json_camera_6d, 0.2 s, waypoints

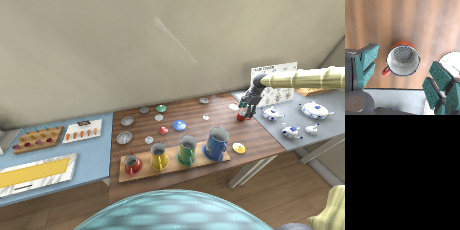R 495 -27 881, 0 70 71, -1 -71 70, 86. Base. Camera 1489, 0 -70 -71
{"arm": {"position": [0.495, -0.027, 0.881], "rotation": [-1.000, 0.005, -0.006, -0.008, -0.711, 0.703], "gripper": 0.086}, "base": [0.000, 0.000, 0.000]}

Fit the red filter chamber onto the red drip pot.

{"arm": {"position": [0.493, -0.026, 0.883], "rotation": [-1.000, 0.017, -0.006, -0.017, -0.710, 0.704], "gripper": 0.086}, "base": [0.000, 0.000, 0.000]}
